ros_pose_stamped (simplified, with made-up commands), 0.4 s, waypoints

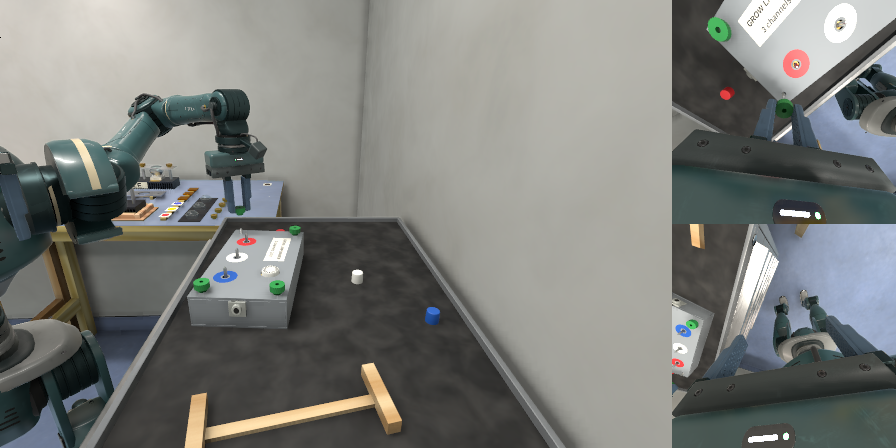R 284 52 1300, 0 0 -100, 0 -100 0, 110. L 120 470 1206, 1 1 -100, -18 -98 -1, 23. Base. Camera 778 105 1457, -65 66 -37, 70 71 3
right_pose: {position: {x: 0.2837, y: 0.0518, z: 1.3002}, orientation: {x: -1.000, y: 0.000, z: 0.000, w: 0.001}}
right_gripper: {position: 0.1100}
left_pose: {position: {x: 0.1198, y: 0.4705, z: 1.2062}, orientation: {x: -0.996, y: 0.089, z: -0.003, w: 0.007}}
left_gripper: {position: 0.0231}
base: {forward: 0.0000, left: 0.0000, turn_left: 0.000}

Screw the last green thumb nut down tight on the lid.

right_pose: {position: {x: 0.2837, y: 0.0516, z: 1.3002}, orientation: {x: -1.000, y: 0.000, z: 0.000, w: 0.001}}
left_pose: {position: {x: 0.1191, y: 0.4710, z: 1.1998}, orientation: {x: -0.996, y: 0.090, z: -0.002, w: 0.007}}
left_gripper: {position: 0.0118}
base: {forward: 0.0001, left: 0.0001, turn_left: 0.000}
